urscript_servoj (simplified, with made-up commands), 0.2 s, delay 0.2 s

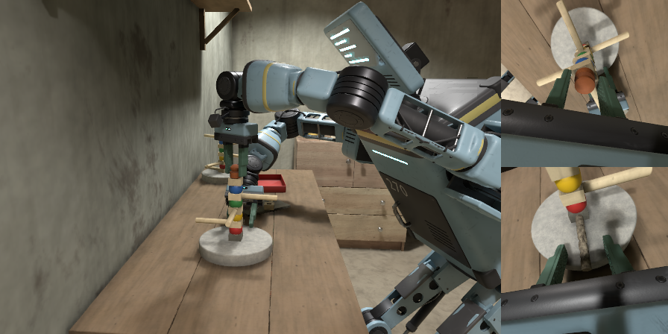R joints -49 130 61 106 144 -17 117, 554 -111 828, 27 80 -54, 95 -31 0, 53. L joints 151 -4 -110 54 -55 91 89, 577 -33 999, 0 1 -100, 57 -82 0, 39. Torso joints 311. Base. Camera 705 884 1225, -17 -96 -23, -98 18 0
right: servoj([-0.8508, 2.2671, 1.0633, 1.8485, 2.5090, -0.3040, 2.0405])
right: rq_move(131)
left: servoj([2.6343, -0.0774, -1.9128, 0.9429, -0.9679, 1.5798, 1.5483])
left: rq_move(165)
set_torso([0.311])
set_base([0.000, 0.000, 0.0000])

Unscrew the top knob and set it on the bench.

right: servoj([-0.8497, 2.2811, 1.0386, 1.8417, 2.4957, -0.2978, 2.0453])
left: servoj([2.5691, -0.0675, -1.7859, 0.9235, -1.0920, 1.6461, 0.6050])
